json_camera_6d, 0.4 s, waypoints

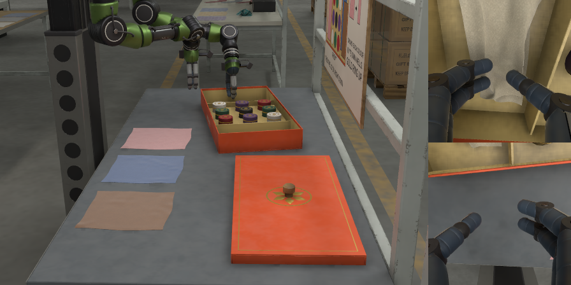R -87 -232 2265, 2 94 34, 12 34 -93, 41, tips 0 -30 145, 12 28 146, -12 29 146. L 74 -195 2342, 3 94 34, 12 34 -93, 16, tips 0 16 144, 12 -16 145, -12 -18 145. Base. Camera 1480, -2 -94 -34
{"right": {"position": [-0.087, -0.232, 2.265], "rotation": [0.993, -0.054, 0.104, 0.116, 0.336, -0.935], "gripper": 0.041, "thumb": [0.000, -0.030, 0.145], "index": [0.012, 0.028, 0.146], "middle": [-0.012, 0.029, 0.146]}, "left": {"position": [0.074, -0.195, 2.342], "rotation": [0.993, -0.068, 0.099, 0.116, 0.336, -0.935], "gripper": 0.016, "thumb": [0.000, 0.016, 0.144], "index": [0.012, -0.016, 0.145], "middle": [-0.012, -0.018, 0.145]}, "base": [0.000, 0.000, 0.000]}

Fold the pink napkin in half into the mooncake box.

{"right": {"position": [-0.092, -0.230, 2.260], "rotation": [0.993, -0.052, 0.105, 0.117, 0.335, -0.935], "gripper": 0.043, "thumb": [0.000, -0.031, 0.145], "index": [0.012, 0.030, 0.147], "middle": [-0.012, 0.030, 0.146]}, "left": {"position": [0.070, -0.172, 2.350], "rotation": [0.993, -0.067, 0.099, 0.116, 0.335, -0.935], "gripper": 0.020, "thumb": [0.000, 0.019, 0.145], "index": [0.012, -0.018, 0.146], "middle": [-0.012, -0.018, 0.147]}, "base": [0.000, 0.000, 0.000]}
